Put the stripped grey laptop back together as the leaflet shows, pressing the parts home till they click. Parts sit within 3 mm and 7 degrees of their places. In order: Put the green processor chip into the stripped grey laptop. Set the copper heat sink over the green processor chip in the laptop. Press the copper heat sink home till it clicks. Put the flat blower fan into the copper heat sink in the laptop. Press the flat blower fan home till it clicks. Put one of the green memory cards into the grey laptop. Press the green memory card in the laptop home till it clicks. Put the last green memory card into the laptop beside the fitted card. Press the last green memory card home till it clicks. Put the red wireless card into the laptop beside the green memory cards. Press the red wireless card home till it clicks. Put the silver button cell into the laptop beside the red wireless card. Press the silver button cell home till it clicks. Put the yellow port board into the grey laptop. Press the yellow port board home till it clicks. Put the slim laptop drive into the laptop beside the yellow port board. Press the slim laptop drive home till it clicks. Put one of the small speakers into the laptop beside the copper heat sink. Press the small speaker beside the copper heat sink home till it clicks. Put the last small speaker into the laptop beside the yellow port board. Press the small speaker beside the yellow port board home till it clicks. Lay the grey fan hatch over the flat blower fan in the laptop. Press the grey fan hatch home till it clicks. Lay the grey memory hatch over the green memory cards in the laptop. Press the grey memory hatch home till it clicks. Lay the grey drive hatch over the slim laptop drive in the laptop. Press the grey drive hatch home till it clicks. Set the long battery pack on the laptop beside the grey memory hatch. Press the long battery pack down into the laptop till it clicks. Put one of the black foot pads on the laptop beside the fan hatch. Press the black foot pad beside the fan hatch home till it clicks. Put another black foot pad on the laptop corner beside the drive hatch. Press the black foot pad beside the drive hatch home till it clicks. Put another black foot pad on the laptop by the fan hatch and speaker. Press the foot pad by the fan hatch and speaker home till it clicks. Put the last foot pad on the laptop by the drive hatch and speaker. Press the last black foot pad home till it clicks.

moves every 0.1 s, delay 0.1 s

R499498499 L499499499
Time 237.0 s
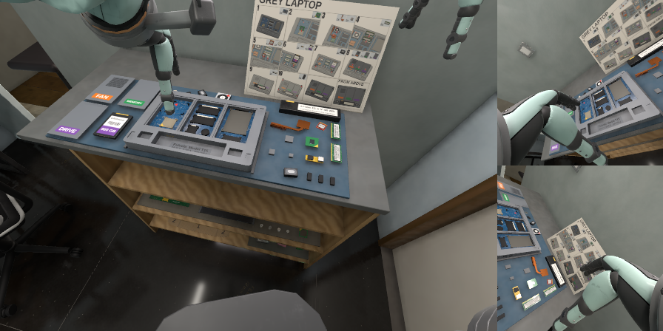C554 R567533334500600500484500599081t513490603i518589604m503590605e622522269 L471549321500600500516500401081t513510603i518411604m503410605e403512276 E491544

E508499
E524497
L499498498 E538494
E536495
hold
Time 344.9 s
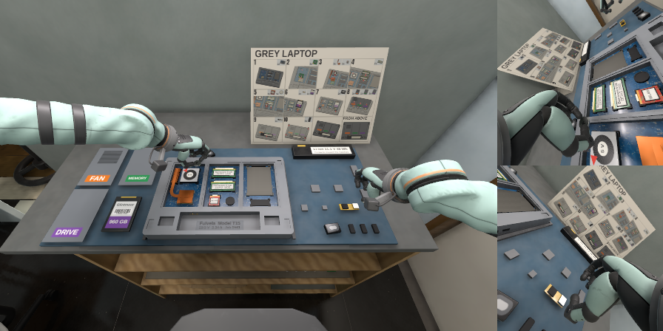C550 R569612319500600500500500600017t514519590i514560591m505537563e630568252 L468612341501600502423502436007t515476591i515449592m505463555e395534290 E500543

L537505462500494499500
L533507467500495498500
L526510475500496499500
L517512483
L508511490500499499500
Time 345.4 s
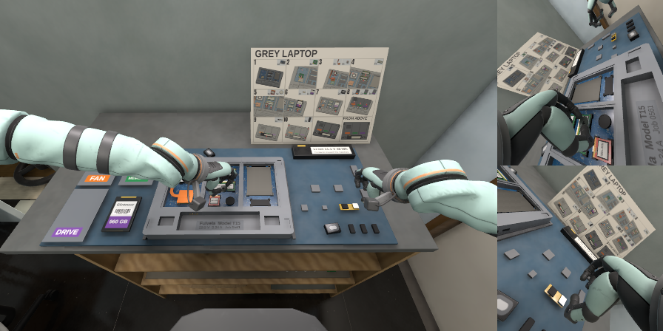C550 R569612319500600500500500600017t514519590i514560591m505537563e630568252 L485616324501600502429502430007t515476591i515449592m505463555e400542295 E500543

L503508495500499499500
R499498499 L500504498
L499501499
hold
L499499499
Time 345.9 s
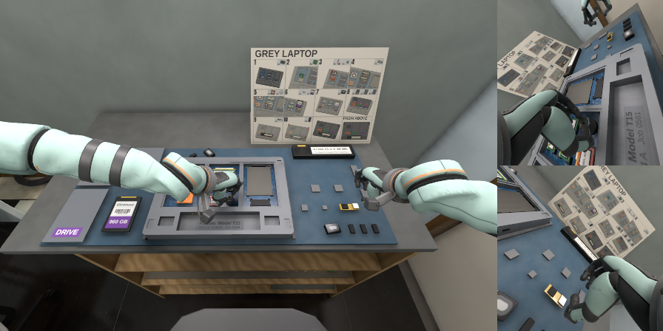C550 R569612319500600500500500600017t514519590i514560591m505537563e630568252 L487620322502600502430503429007t515476591i515449592m505463555e402547296 E500543

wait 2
L499501500502500502500
L500503500503500503500
L500504499501500502500
L499504499
L499503499
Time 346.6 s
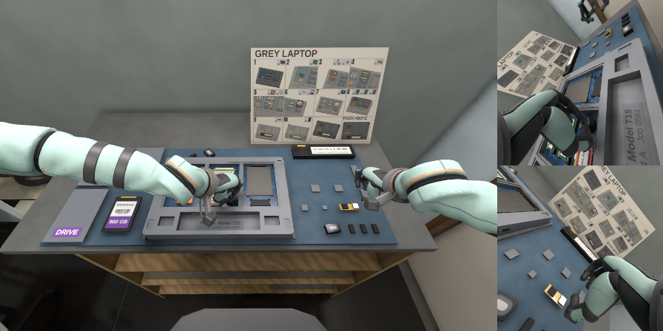C550 R569612319500600500500500600017t514519590i514560591m505537563e630568252 L487622322499600504430502429007t515476591i515449592m505463555e403548297 E500543

L499502499
hold
hold
hold
L500499499t500498499i501502499
L500500499t499500500i500501500
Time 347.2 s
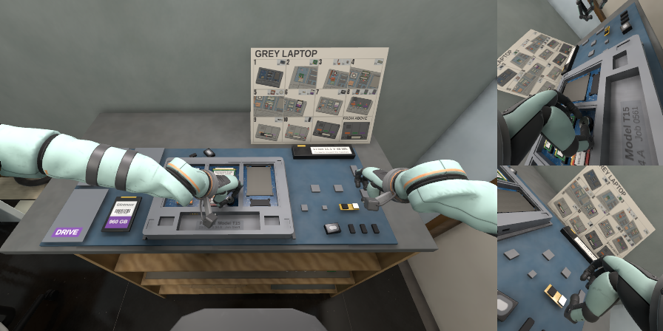C550 R569612319500600500500500600017t514519590i514560591m505537563e630568252 L487624322499600504430502429007t515476591i515449592m505463555e403550297 E500543

Lt500501500i500499500
L499499499t500502500i499498500
Lt500503500i499497500
Lt500504500i500496500
L499498499t499507500i499494500m500500503
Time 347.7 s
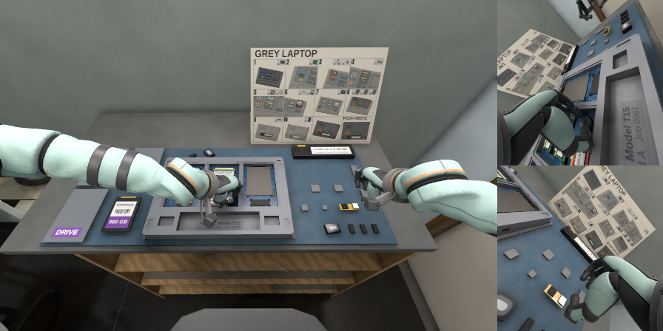C550 R569612319500600500500500600017t514519590i514560591m505537563e630568252 L487624322499600504430502429009t514477590i515446592m505463555e403550297 E500543

L499497498499500500500m500500505
L499496498498500499500t500506500m500500505
L499496499497500499500t500504500m500500504
L499496500t500499500m500500503
Lt500497500
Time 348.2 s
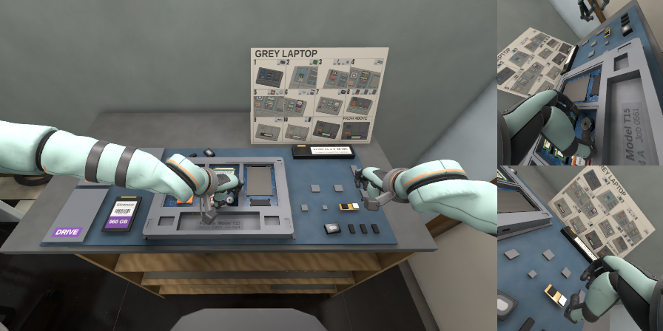C550 R569612319500600500500500600017t514519590i514560591m505537563e630568252 L487623322500600500430500429019t514484590i514441592m505464561e403548297 E500543

hold
Lt500498500
Lt501498500i501503500
L500500499t501496500i501506500
Lt501496500
Lt500496500i500506500
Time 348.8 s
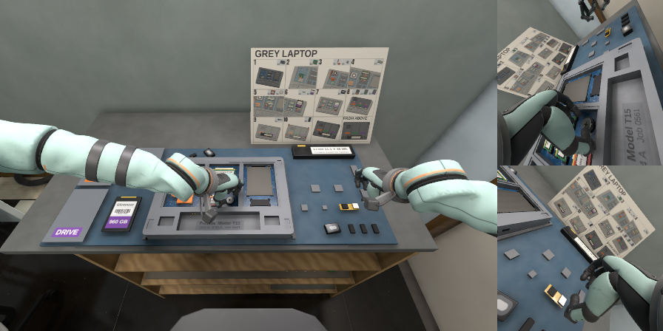C550 R569612319500600500500500600017t514519590i514560591m505537563e630568252 L487623322500600500430500429012t514479591i515445592m505464562e403548297 E500543

L500499499t500497500i500506500
Li500506500
L500499499500499499500t500498500i501506500
Lt500497500i501506499
L500498499500500500500t500496500i501506499
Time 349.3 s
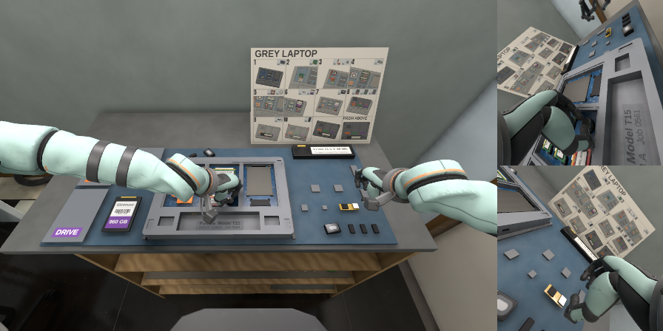C550 R569612319500600500500500600017t514519590i514560591m505537563e630568252 L487623322500600500430500428004t514475591i515453592m505464562e403548297 E500543

L500499499t500496500
L500502499t500496500
L499507499t500496500
L499512499t500495500
L499514499
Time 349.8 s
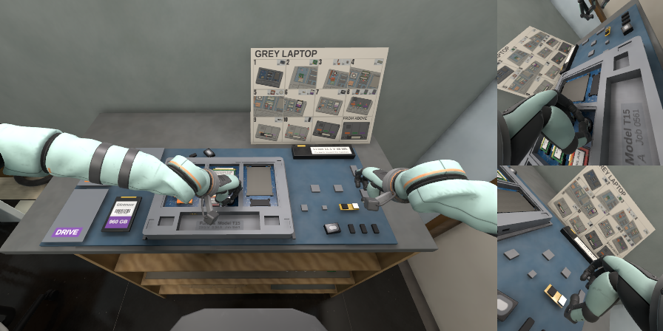C550 R569612319500600500500500600017t514519590i514560591m505537563e630568252 L488625323500600500430500429000t514469590i516458591m505464562e404550298 E500543

L499516500
L499516500
L499515500
L499508500
L499498500
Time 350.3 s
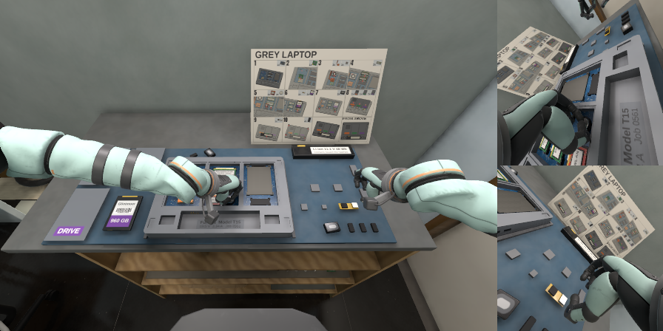C550 R569612320500600500500500600017t514519590i514560591m505537563e630569254 L488625324501600501430501429000t514468589i516457590m505463562e404551299 E500543

L499484500t501500501i500500501e500484500
L500472499t501497498i501503498m500500498
R499497497500500500500 L500477497t501494496i501506496m500500497
Lt501494497i501506497
Lm500500497
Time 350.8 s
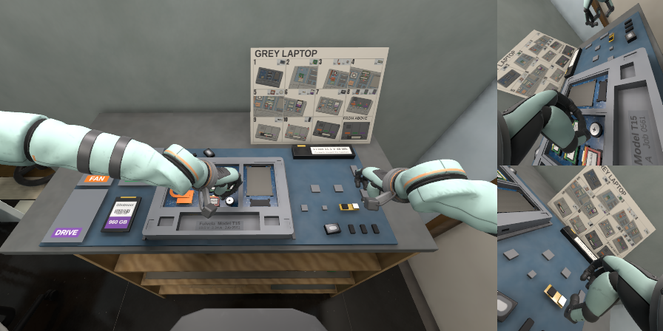C550 R569612319500600500500500600017t514519590i514560591m505537563e630568252 L488617322500600500430500429000t515467590i517458590m505463560e403543297 E500543

Lm500500497
hold
Lt501496498i500503498m500500497
Lt500497500i500502500m500500499
Lt500504506i499492509m500501509
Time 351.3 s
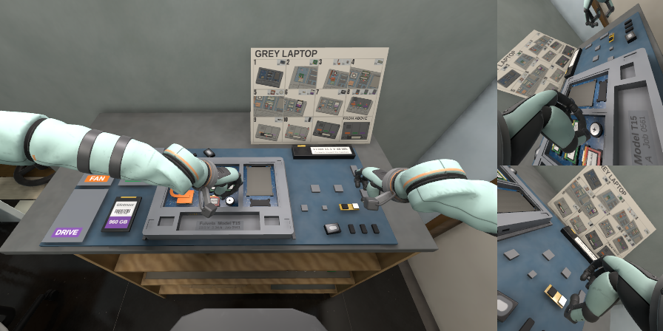C550 R569612319500600500500500600017t514519590i514560591m505537563e630568252 L488617322500600500430500429000t515467590i517459591m505463556e403543297 E500543

Lt499520514i499473516m499496529
Lt497535513i502458512m499466546
Lt497536508i503464505m500453540
Lt500525501m501453520
Lt501513498i502492498
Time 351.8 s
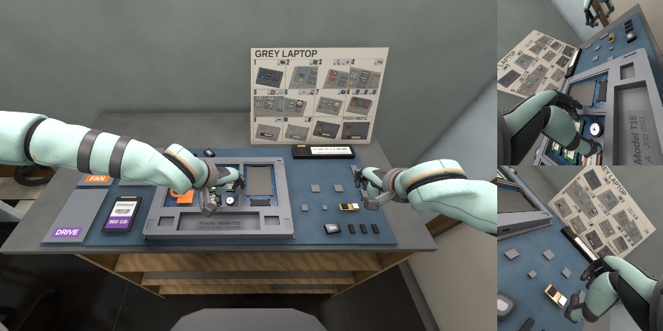C550 R569612319500600500500500600017t514519590i514560591m505537563e630568252 L488617322500600500430500429073t512505605i519415606m505424606e403543297 E500543

Lt501506498i501496498m501487499
Lt500503499i501497499
Lm500497500
hold
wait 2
R500502499 L497495499500501500500t500497501i500503501m500503500
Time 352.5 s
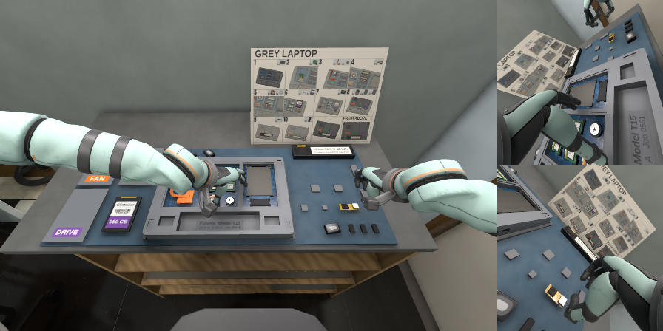C550 R569612319500600500500500600017t514519590i514560591m505537563e630568252 L488617322500600500430500429081t513511603i520411604m505410605e403543297 E500543

R500506499 L493491498500502500500
R499513499 L484490497500505500500
R499519499 L473490495500508500500
R498520499 L461492494500512500500
R499519498 L452494493499515500500
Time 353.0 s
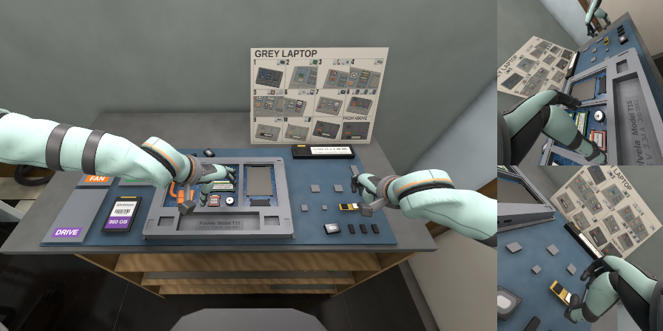C550 R569620319500600500500500600017t514519590i514560591m505537563e629572251 L478613321500600500423500436081t513508604i520414605m505413605e397539292 E500543

R499512498 L449496493499516500500
R500506499 L449497493500516500500
R500502500 L450498494500515500500
L450500494500515501500
L449500493500517501500
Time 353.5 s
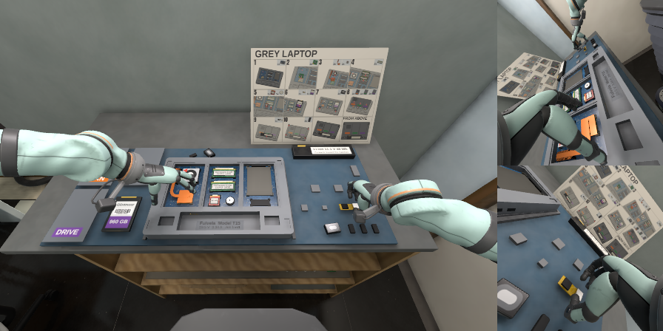C550 R569625319500600500500500600017t514519590i514560591m505537563e628577250 L451612318500600500408500461081t513508604i520414605m505413605e381529274 E500543

R499498499 L449500492500517500500
L451500493499516500500
L453500494499515500500
L461500494500513500500
L470500495500510501500e498499494
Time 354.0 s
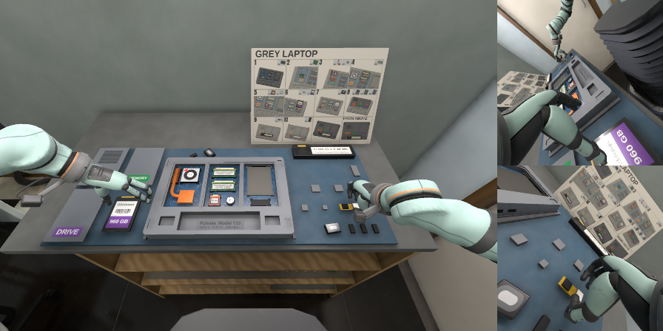C550 R569625319500600500500500600017t514519590i514560591m505537563e628577250 L424612315501600500400501490081t513508604i520414605m505413605e372535259 E500543

L481499497500506501500e500499499
L490499498500503501500e501500502
L496499499
L499498499500501500500
hold
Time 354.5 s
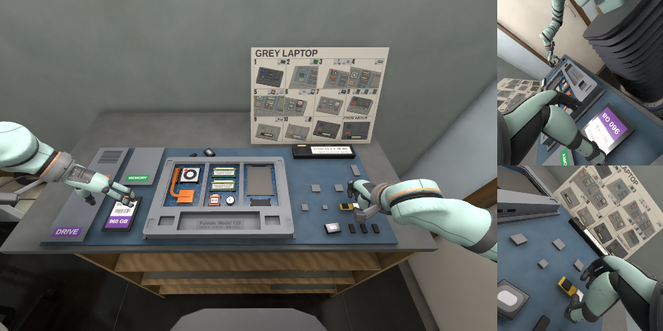C550 R569625319500600500500500600017t514519590i514560591m505537563e628577250 L417612314500600501400500499081t513508604i520414605m505413605e371534256 E500543

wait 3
L501499499
hold
L501499499
hold
hold
R500502499
R500505499
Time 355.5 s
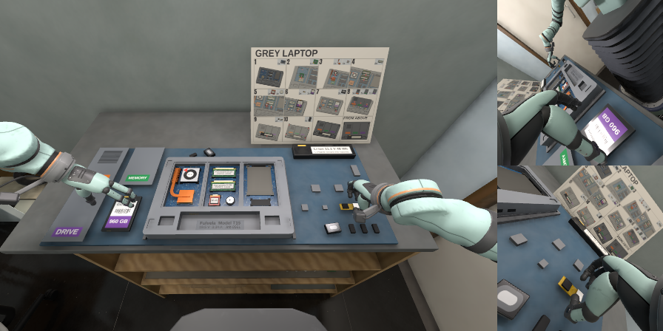C550 R569625319500600500500500600017t514519590i514560591m505537563e628577250 L417612314500600500400500499081t513508604i520414605m505413605e371534256 E500543

R500506499
R500506499
R501505499
R501503499
hold
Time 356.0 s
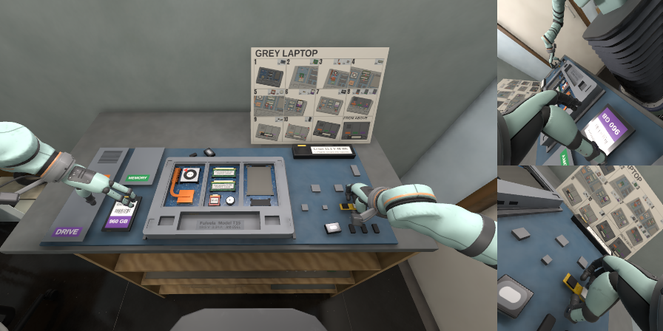C550 R569629319500600500500500600017t514519590i514560591m505537563e627579249 L417612314500600500400500499081t513508604i520414605m505413605e371534256 E500543

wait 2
Rt501505500i500496500
hold
Ri501495500
Ri500495500
Ri500496500
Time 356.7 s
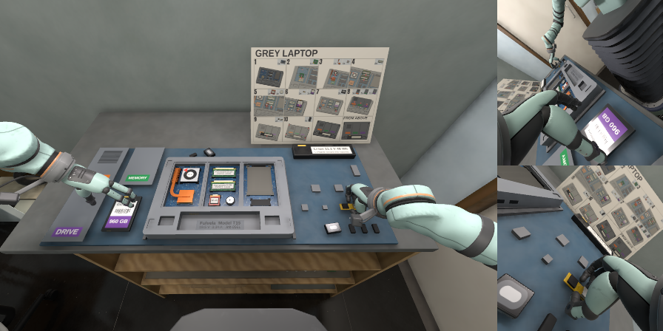C550 R569629319500600500500500600011t514523590i514556591m505537563e627579249 L417612314500600500400500499081t513508604i520414605m505413605e371534256 E500543

Rt500501500i500496500
Rt500502500i500495500
Rt500503500
Rt500499500i500499500
Rt500502499i500498499m500500499
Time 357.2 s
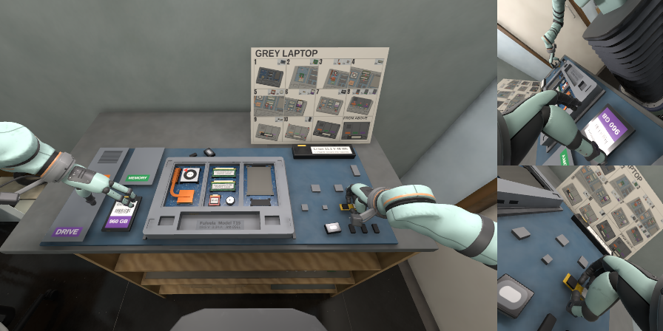C550 R569629319500600500500500600007t514525591i515551592m505537563e627579249 L417612314500600500400500499081t513508604i520414605m505413605e371534256 E500543

Rt501503498i501497498m500500497
hold
R500497499t501504498i501496498m500500497
R500495499t500504499m500500497
R496490499
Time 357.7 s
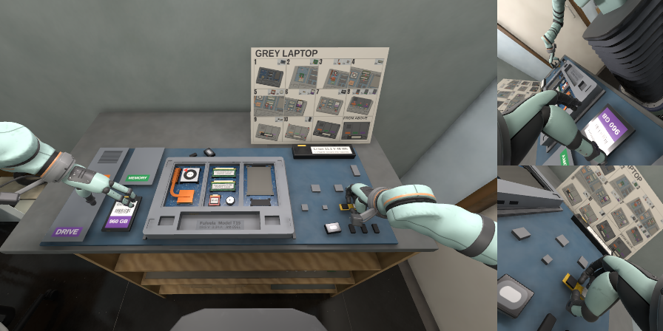C550 R569628319500600500500500600006t515525590i515551592m505537559e627579249 L417612314500600500400500499081t513508604i520414605m505413605e371534256 E500543

R488484499499500500500m500500497
R475482500498500500500
R462484501497500500500
R452486501497499500500m500500498
R448488501496499500500
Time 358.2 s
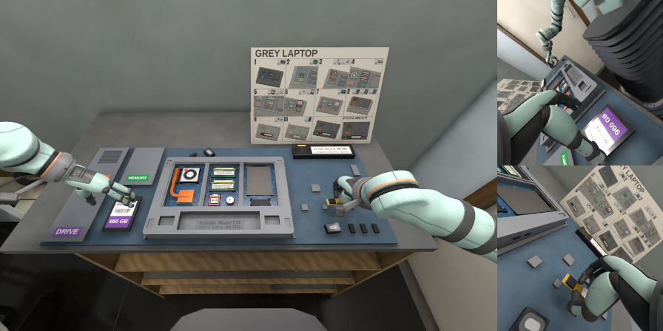C550 R552620320500600496500504600007t515525591i515551591m505537556e619584264 L417612314500600500400500499081t513508604i520414605m505413605e371534256 E500543

R447490500496500500500
R447491500496500500500
R447493501496500501500
R447495501496500501500
R452497500496500500500
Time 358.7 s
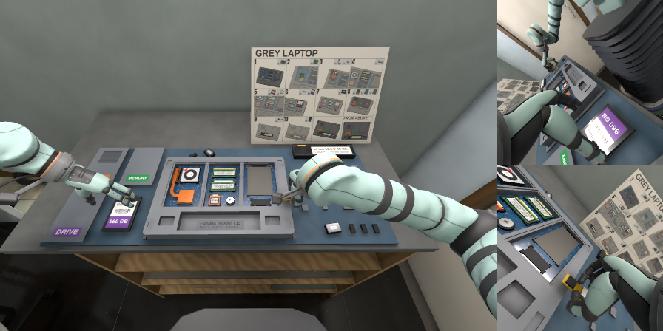C550 R526617320500599488500512599007t515525591i515551591m505537554e599588283 L417613313500600500400500499081t513508604i520414605m505413605e371534256 E500543

R460500500497499500500
R472503500e473505508
R485504499499500501500e485507501
R495504498
R500503498
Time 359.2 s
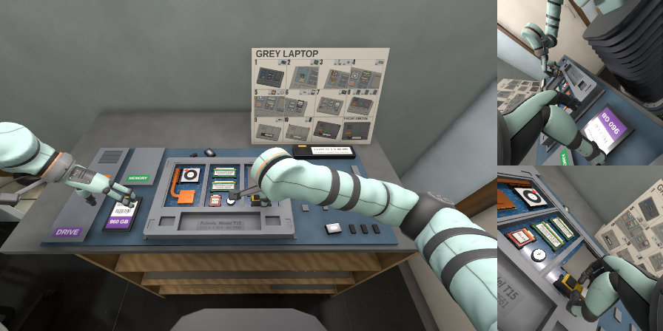C550 R509619320501599484499516599007t515525591i515551591m505537554e581589292 L417613314500600500400500499081t513508604i520414605m505413605e372534256 E500543

R501502499
hold
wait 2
R501498499
hold
R502498499
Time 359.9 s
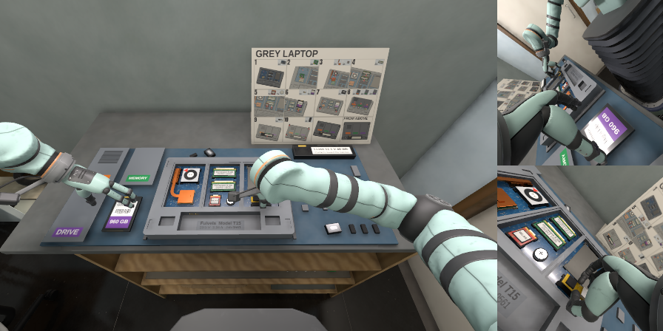C550 R509620320500599484499516599007t515525591i515551591m505537554e581590291 L417613314500600500400500499081t513508604i520414605m505413605e371534256 E500543

hold
hold
R501498499
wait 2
R502501500500501503500
R502504500499502506500
R502506500499502505500
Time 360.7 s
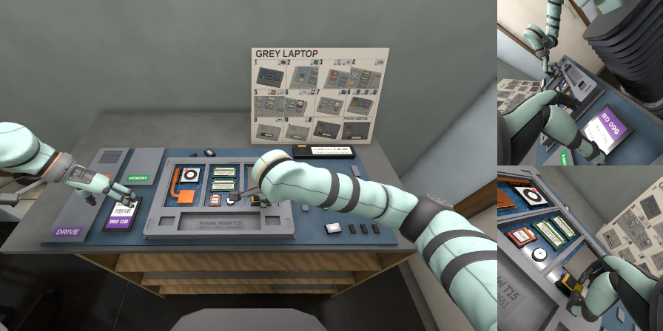C550 R509620321499599484499516599007t515525591i515551591m505537554e582591291 L417613314501600500400501499081t513508604i520414605m505413605e372534256 E500543

R502506499
R501505499
R500503499
hold
R501499499
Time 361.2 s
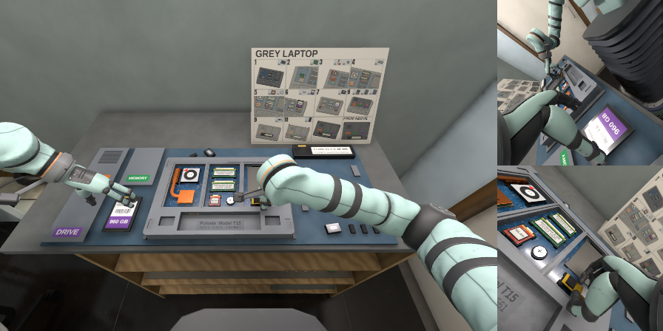C550 R509624321494598483500517599007t515525591i515551591m505537554e583594288 L417613314500600500400500499081t513508604i520414605m505413605e371534256 E500543

hold
hold
Rt500502499i500498499
R501500499t499500500i500499500
Rt500499500i500501500
Rt500498500i500502500
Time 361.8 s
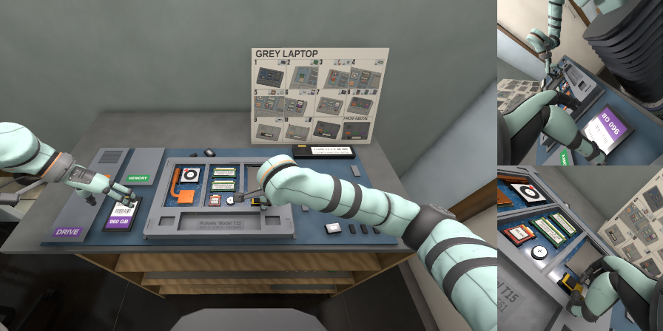C550 R509624321494598483500517599007t515525591i515551592m505537554e583594288 L417613314500600500400501499081t513508604i520414605m505413605e371534256 E500543

Rt500497500i500503500
R501499499501500500500t500496501i500504500
R501497498504500499500t499494501i500504500
R500495497508499498500t499494501
R500493496511499497500t499494501
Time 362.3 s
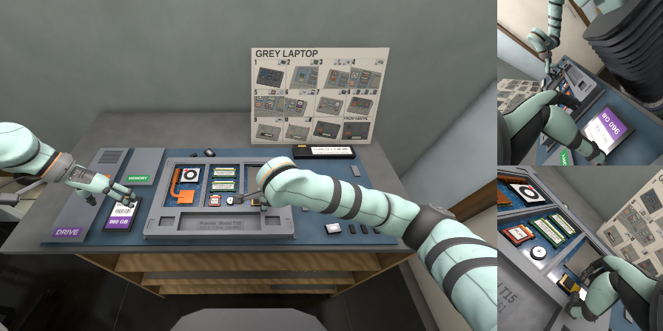C550 R509623321495599487500513599012t515521590i515556592m505537554e583594288 L417613313500600500400500499081t513508604i520414605m505413605e371534256 E500543

R500492496512500496500
R500494498508500497500t500499500i500501500m500500501
Rt500503500i499501500m500500504
Rm500500505
Rt500503500m500500505
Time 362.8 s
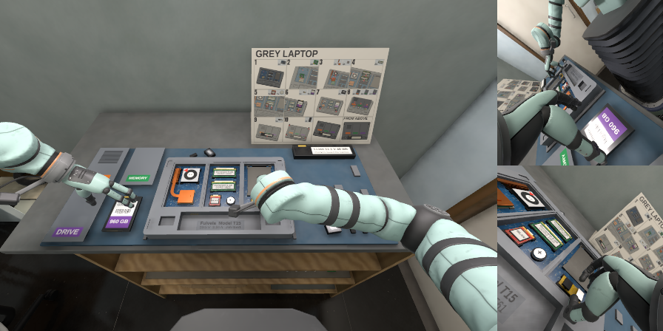C550 R509621321500600500500500600016t514519591i515557592m505537557e582594288 L417613314501600500400501499081t513508604i520414605m505413605e372534256 E500543

Rm500500504
Rm500500503
R501499499500498500500t500505500i500496500
R501500499500493500500t500502499i500498499
R501499499500485500500t500501500i500498500
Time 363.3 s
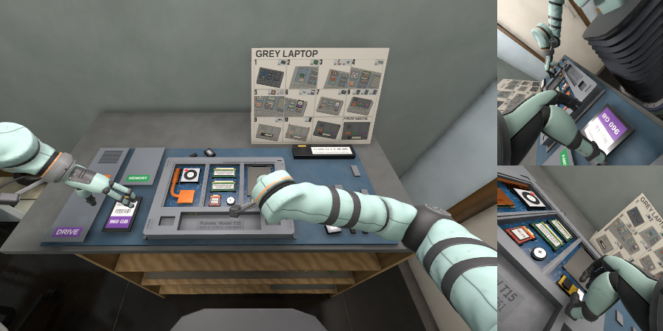C550 R509622321500600500497500600011t514523591i514556592m505537562e582594288 L417613314501600500400501499081t513508604i520414605m505413605e372534256 E500543

R501499499499477500500i500499500
R501499499499470500500t500502499i500497499m500500499
R500498500499464500500t500501500i500499500m500500501
R500498500499460500500t500502499i500498499m499500500
R500498499499458500500t500501500i500500501m500500501
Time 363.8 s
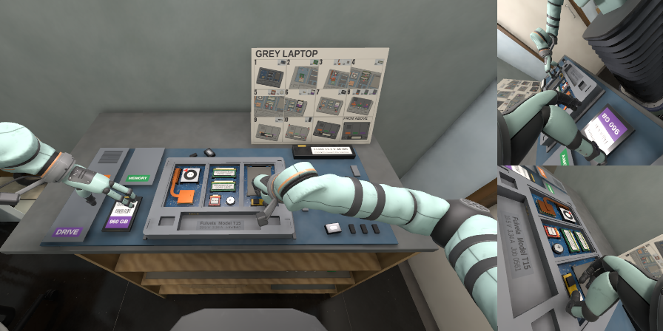C550 R509622321502600499446502584009t514524590i515554591m505537562e593588288 L417613314500600500400500499081t513508604i520414605m505413605e371534256 E500543

R500498499498457500500i500499500
R500499500498458500500i500500501
R500498500499463500500e499492506
R500498500500467500500
R500498500500474500500
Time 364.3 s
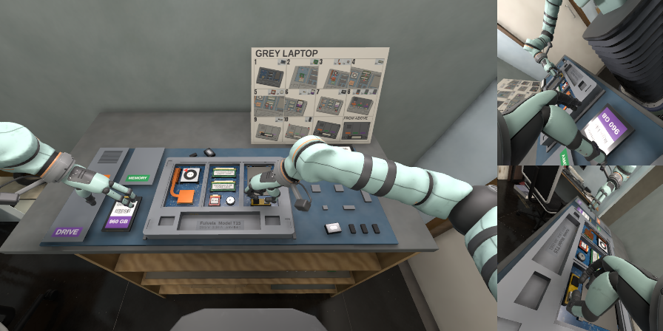C550 R509622321504600499403504523007t514525590i515554592m505536562e598579289 L417613313500600500400500499081t513508604i520414605m505413605e371534256 E500543

R501498499500482500500
R501500498500490500500
R501502499500496500500
R501505499
R501510499
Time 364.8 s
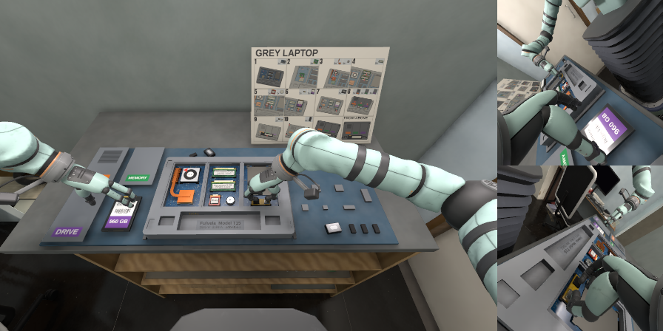C550 R508622321504600500400504499007t514525590i515554592m505536562e595579291 L417612313500600500400500499081t513508604i520414605m505413605e371534256 E500543

R501512499
R502515499500500499500
R502515499t500500502i499501501
R501515499
R501511499t500502501i500498501m500500499
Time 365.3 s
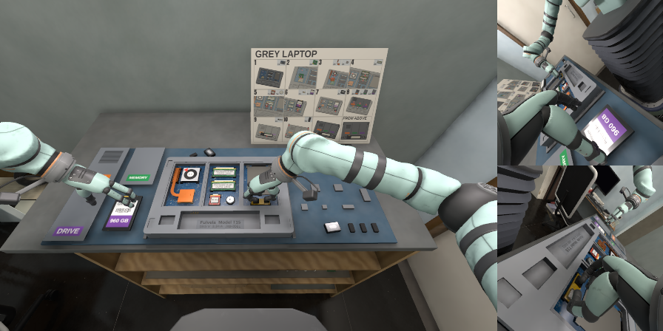C550 R508624322503600500400503500007t514525588i515553589m505537562e595580292 L417613314500600501400500499081t513508604i520414605m505413605e371534258 E500543

R501503499t501504500i501496500m500500497
R501490499i501495500
R501476499t501504500m500500497
R501473498t500497502i499503502m500500502
R501485497
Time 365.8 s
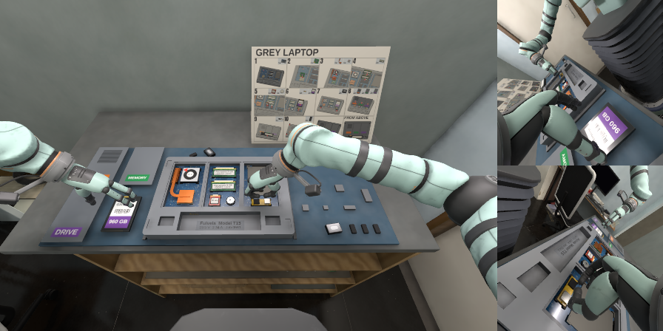C550 R508618321504600500400504500001t515529588i516549589m505537559e596576291 L417612313501600500400501499081t513508604i520414605m505413605e371534255 E500543

R501495497
hold
hold
Ri500501501
Rt500496504i499506506m500501503
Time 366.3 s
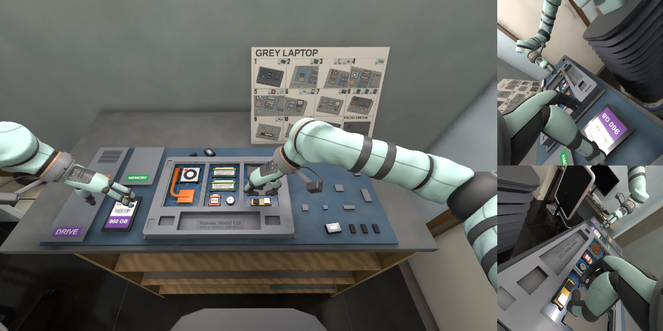C550 R508616321504600500400504499007t515525590i515553592m505537562e596574293 L417612313500600500400500499081t513508604i520414605m505413605e371534256 E500543

Rt500486512i500517513m499506523
Rt500473514i503529512m499528539
Rt499472509i505528506m499547538
Rt498478502i502517500m501543521
Rt498488499i503505500m501526505
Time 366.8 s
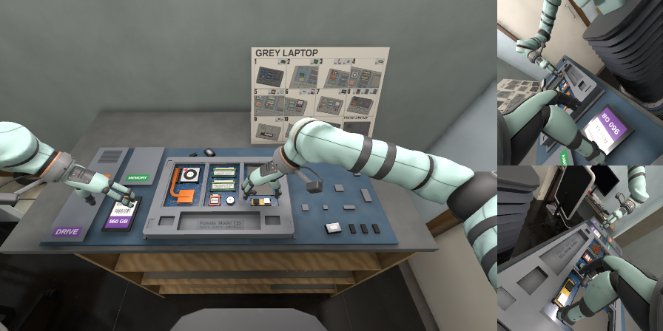C550 R508616321504600500400504499067t514498605i517585605m504569604e596574293 L417612313500600500400500499081t513508604i520414605m505413605e371534256 E500543

Ri502502500m501514500
hold
R502497498t500504501i501497501m500495500 L501499499
R504495498t500510501i501491500m500489499 L501503499
R509493496500499500500t500515501i500487501 L501509499
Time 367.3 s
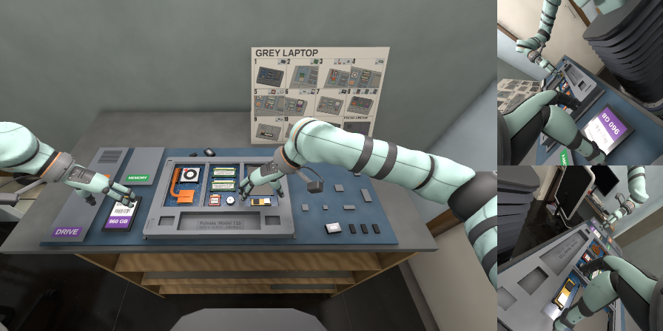C550 R509615320504600500400504499081t513492604i520587605m505585606e596574293 L417613313501600500400501499081t513508604i520414605m505413605e371534256 E500543

R518492493500498501500t500513500i500489500m500490500 L501517499
R527493489500498501500t500510500i500490500 L501520499
R538494485500497501500t500504500i500496500m500495500 L501514499
R545496483500496501500t500504500i500497500m500495500 L501507499
R547497482500495501500t500502500i500501500m500499500
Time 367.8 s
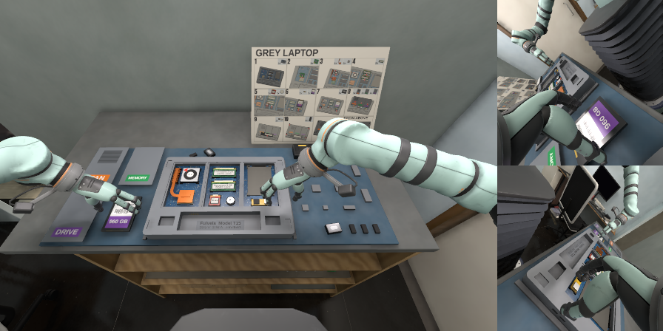C550 R523612315503600501400503495051t513508605i520571606m505572605e607571286 L417622313501600500400501499081t513508604i520414605m505413605e372538259 E500543

R547498482499495501500t500506500i500498500m500498500
R546500483499496501500t500501500m500498500
R542500484499496501500t500502500i500499500
R534499487t500498500i500499500
R526499490500498500500
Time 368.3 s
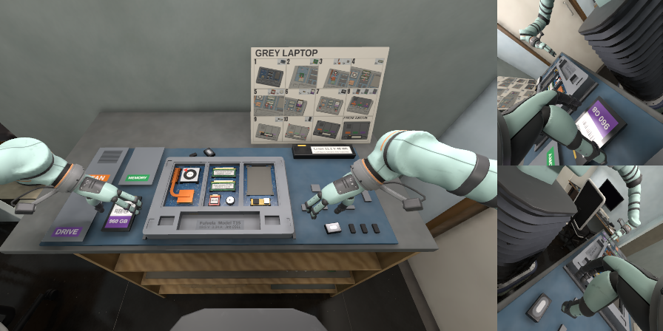C550 R547612307500600500401500487045t513511605i520570606m505569605e624565267 L417622314500600500400500499081t513508604i520414605m505413605e371538259 E500543

R517500493500498500500
R509499496
hold
hold
hold
hold
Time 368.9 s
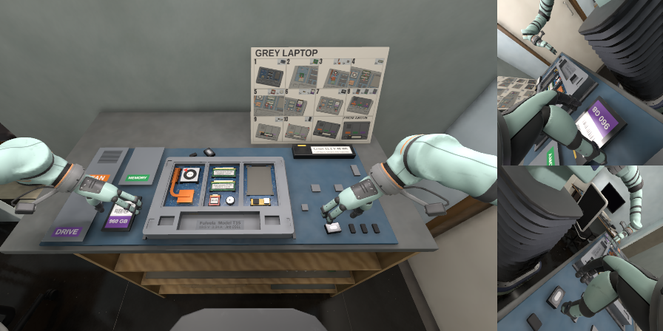C550 R553612304500600500401500486046t513510605i520569606m505569605e628561260 L417622314500600500400500499081t513508604i520414605m505413605e372538259 E500543

R500499499
R500500499
hold
R500499499
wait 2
L500501499
L500504499
